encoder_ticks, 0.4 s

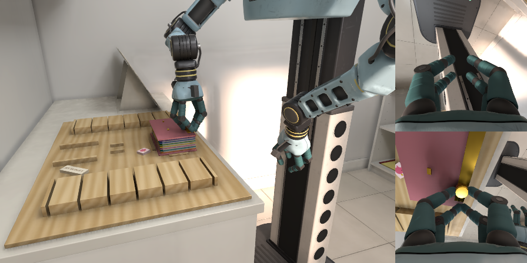R joints 38 31 -76 108 -134 85 69, 339 -56 878, -2 7 -100, -100 -5 2, 16, tips 19 -14 130, 19 17 131, -19 5 130, -19 -4 130. L joints 32 45 -114 110 -140 38 3, 74 86 760, -31 -35 -88, 22 -93 29, 19, tips 19 18 131, 19 -18 131, -19 -18 131, -19 18 131. Torso joints 831. Base. Camera 666 633 1140, -43 -84 -34, -89 46 -2
2476,2403,1185,3276,527,3012,2830,16,19,-14,130,19,17,131,-19,5,130,-19,-4,130,2408,2556,751,3300,453,2480,2082,19,19,18,131,19,-18,131,-19,-18,131,-19,18,131,831,0,0,2048

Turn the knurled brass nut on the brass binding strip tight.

2451,2399,1213,3282,498,3024,2968,1,19,20,107,19,-32,87,-19,-38,82,-19,40,81,2408,2556,751,3300,452,2480,2082,20,19,18,131,19,-18,130,-19,-18,130,-19,18,130,832,0,0,2048
